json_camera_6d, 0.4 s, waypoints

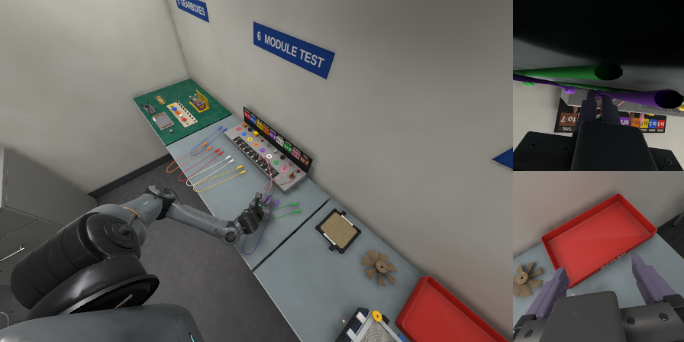R 501 509 342, 71 23 66, 27 78 -56, 94. L 60 141 854, 45 -32 83, -85 -43 30, 11. Base. Head 50 55. Camera 798, 0 -58 -82
{"right": {"position": [0.501, 0.509, 0.342], "rotation": [0.646, -0.577, -0.500, 0.268, 0.785, -0.559], "gripper": 0.094}, "left": {"position": [0.060, 0.141, 0.854], "rotation": [-0.261, 0.848, 0.462, -0.854, -0.426, 0.300], "gripper": 0.011}, "base": [0.000, 0.000, 0.000], "head": [0.881, 0.956]}

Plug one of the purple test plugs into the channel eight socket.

{"right": {"position": [0.501, 0.509, 0.342], "rotation": [0.646, -0.577, -0.500, 0.268, 0.785, -0.559], "gripper": 0.094}, "left": {"position": [0.050, 0.120, 0.798], "rotation": [-0.242, 0.860, 0.449, -0.858, -0.406, 0.316], "gripper": 0.000}, "base": [0.000, 0.000, 0.000], "head": [0.880, 0.956]}
